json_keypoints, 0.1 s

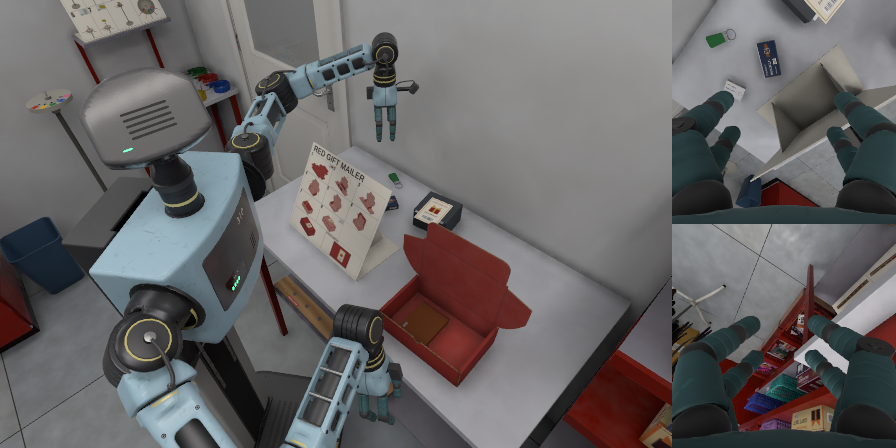R 411 -135 166, 22 -18 -96, 14 98 -15, 40, tips 18 -28 131, 19 28 131, -19 28 131, -19 -28 131. L 337 579 348, 0 -1 -100, 17 -99 1, 86, tips 19 51 131, 19 -51 131, -19 -51 131, -19 51 131. Base. Camera 446 -462 991, -19 69 -70, 98 19 -8
{"right": {"points": [384.7, -114.2, 280.8, 406.6, -164.9, 170.1, 415.0, -106.1, 161.1], "thumb": [18.1, -28.0, 131.5], "index": [18.6, 28.3, 130.9], "middle": [-18.6, 28.4, 131.2], "ring": [-18.6, -27.9, 131.2]}, "left": {"points": [337.1, 579.9, 468.1, 345.7, 526.1, 348.7, 328.0, 630.9, 347.6], "thumb": [18.7, 51.2, 131.3], "index": [18.6, -51.2, 131.1], "middle": [-18.6, -51.2, 131.1], "ring": [-18.6, 51.1, 131.3]}, "base": [0.0, 0.0, 0.000]}

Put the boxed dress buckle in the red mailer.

{"right": {"points": [384.9, -114.5, 280.9, 406.8, -165.2, 170.2, 415.2, -106.4, 161.2], "thumb": [18.1, -27.8, 131.4], "index": [18.6, 28.3, 131.7], "middle": [-18.6, 28.1, 131.2], "ring": [-18.6, -27.6, 131.1]}, "left": {"points": [325.6, 611.0, 413.8, 343.4, 560.9, 293.8, 307.5, 660.9, 293.8], "thumb": [18.7, 51.0, 130.7], "index": [18.6, -51.5, 131.0], "middle": [-18.6, -51.4, 131.1], "ring": [-18.6, 50.6, 131.0]}}
